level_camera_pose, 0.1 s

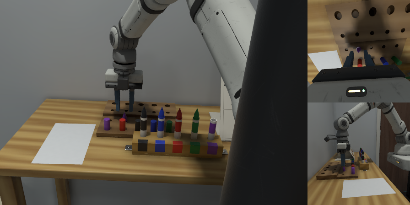R -78 399 797, 0 100 -1, 100 0 -2, 31. Base. Camera 463, 2 43 90, 100 -4 0
R481600449500600499600500498031 B500500500

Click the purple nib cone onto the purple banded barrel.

R480605449
